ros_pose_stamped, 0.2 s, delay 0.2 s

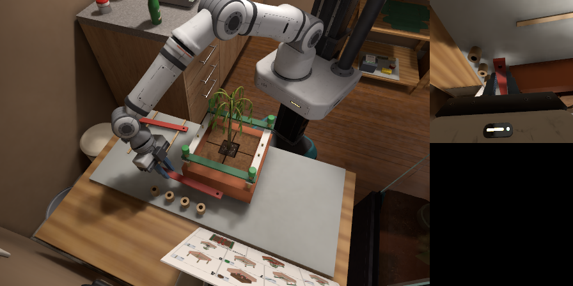R 705 -4 85, -15 39 -91, -94 -35 0, 21. Camera 857 387 797, -39 -42 -82, -72 70 -1
pose: {position: {x: 0.7047, y: -0.0039, z: 0.0850}, orientation: {x: -0.804, y: 0.556, z: 0.176, w: 0.121}}
gripper: {position: 0.0212}

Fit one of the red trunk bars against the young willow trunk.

pose: {position: {x: 0.6995, y: 0.0130, z: 0.1848}, orientation: {x: -0.808, y: 0.548, z: 0.179, w: 0.120}}
gripper: {position: 0.0000}
